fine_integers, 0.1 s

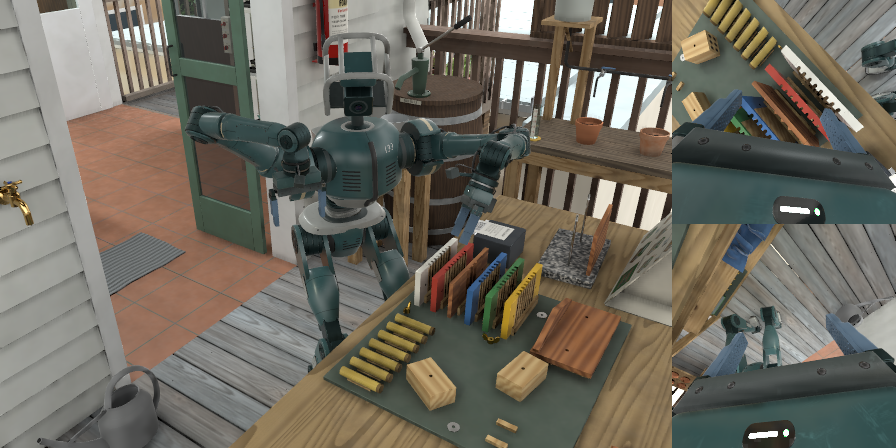R 351 -300 221, 0 0 -100, 0 -100 0, 110. L 550 47 189, 14 -48 -87, -87 37 -34, 110. Base. Camera 1640 -691 920, -82 31 -47, 37 93 -3
35087,-29965,22092,-31404,-3,-7,11000,55029,4743,18896,15216,-24820,7474,11000,0,0,0

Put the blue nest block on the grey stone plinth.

35089,-29962,22119,-31408,-5,-4,11000,57005,5295,17778,18112,-21072,8964,11000,-1,-1,0
